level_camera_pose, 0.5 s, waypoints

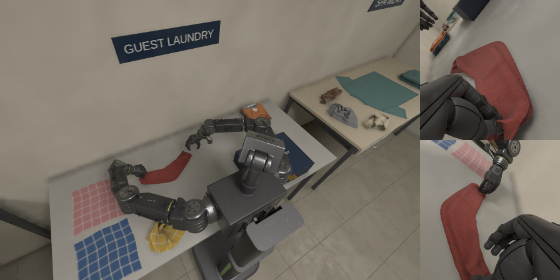R -58 965 725, 0 100 0, -99 0 -15, 37, tips 13 15 105, 18 64 105, 3 64 105, -11 65 102, -23 66 92. L -371 1095 591, 1 100 10, -92 5 -39, 0, tips 12 -32 105, 18 -41 105, 3 -40 105, -10 -38 102, -23 -40 92. Base. Camera 1116, 4 77 64, 100 -5 0
R486741431500600500401500485037t500500500i500500500m500500500r500500500l500500500 L407774398501600510408505461000t500500500i500500500m500500500r500500500l500500500 B500500500

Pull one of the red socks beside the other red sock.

Rt500499500m500499500 L415764399475597500407476472000t508456468i495527484m501513492l500499500 B500501500
